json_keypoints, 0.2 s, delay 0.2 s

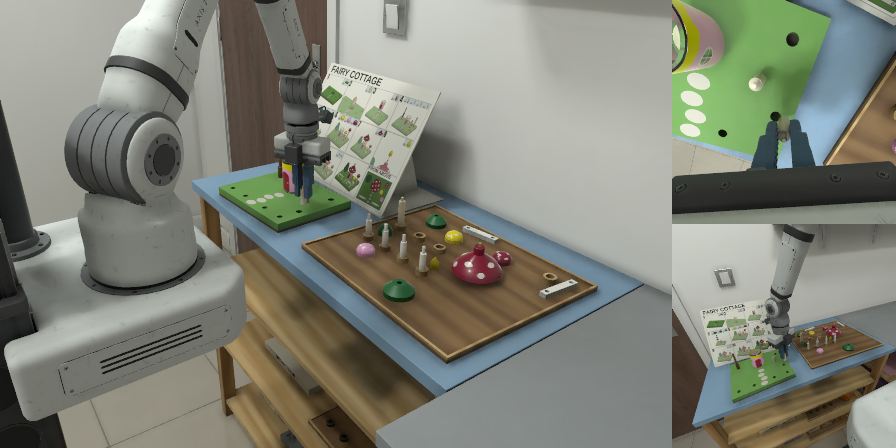R 475 240 874, 1 0 -100, 43 -90 0, 12. Base. Camera -125 -709 1342, 53 73 -44, 81 -58 1
{"arm": {"points": [474.5, 239.9, 994.1, 468.0, 254.2, 874.1, 482.1, 225.0, 874.2]}, "base": [0.0, 0.0, 0.000]}

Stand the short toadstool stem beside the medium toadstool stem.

{"arm": {"points": [468.2, 248.4, 983.5, 464.2, 257.7, 863.5, 473.1, 239.8, 863.5]}, "base": [0.2, 0.0, 0.000]}
